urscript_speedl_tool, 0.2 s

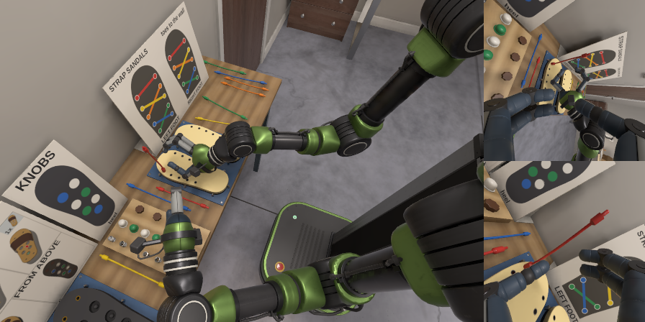R -203 649 378, -98 13 13, -6 -90 43, 39, tips 0 -29 129, 12 28 131, -12 28 131. L -137 555 199, -28 53 80, 9 -82 57, 27, tips 0 22 129, 12 -21 131, -12 -21 131. Base. Camera 1586, 3 87 49, 100 -3 0

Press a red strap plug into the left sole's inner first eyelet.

speedl(in_tool([0.029, 0.029, -0.012, -0.08, -0.17, -1.26]), a=5) # right
rq_move(175) # right
set_thumb([0.000, 0.000, 0.000]) # right
set_index([0.000, 0.000, 0.000]) # right
set_middle([0.000, 0.000, 0.000]) # right
speedl(in_tool([0.017, -0.028, -0.136, -0.73, -0.45, -0.22]), a=5) # left
rq_move(201) # left
set_thumb([0.000, 0.000, 0.000]) # left
set_index([0.000, 0.000, 0.000]) # left
set_middle([0.000, 0.000, 0.000]) # left
set_base([0.000, 0.000, 0.00])
